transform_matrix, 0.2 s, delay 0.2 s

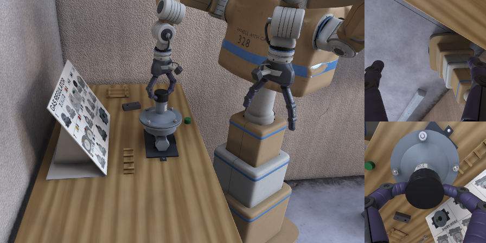R 428 -140 201, 0 0 -100, 99 15 0, 45, tips 0 -31 135, 0 30 135. L 398 295 320, 0 0 -100, 0 -100 0, 126, tips 0 75 146, 0 -74 147. Base. Camera 1068 724 714, -57 -66 -49, -77 63 5
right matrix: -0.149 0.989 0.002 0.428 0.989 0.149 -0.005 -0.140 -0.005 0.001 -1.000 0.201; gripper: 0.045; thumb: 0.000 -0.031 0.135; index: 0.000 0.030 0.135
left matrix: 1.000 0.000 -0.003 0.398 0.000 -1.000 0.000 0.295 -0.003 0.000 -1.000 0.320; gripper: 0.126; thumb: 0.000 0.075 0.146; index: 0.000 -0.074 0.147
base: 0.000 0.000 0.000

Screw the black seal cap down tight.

right matrix: -0.829 0.560 -0.003 0.427 0.560 0.829 -0.007 -0.141 -0.001 -0.007 -1.000 0.203; gripper: 0.049; thumb: 0.000 -0.033 0.138; index: 0.000 0.032 0.140
left matrix: 1.000 0.000 -0.002 0.398 0.000 -1.000 0.001 0.294 -0.002 -0.001 -1.000 0.321
